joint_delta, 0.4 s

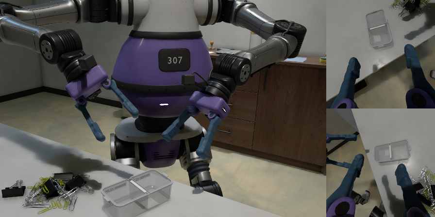R joints 74 60 -84 99 -92 39 -145, 591 -247 157, 50 50 -70, 15 -85 -50, 70. L joints 74 10 -90 68 -98 37 -8, 607 -101 104, 31 -64 -71, -90 -43 0, 96. Torso joints 206. Camera 1183 -293 382, -92 23 -31, 24 97 1

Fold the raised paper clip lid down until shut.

R501503502502504502497500 L506509503513505507501500
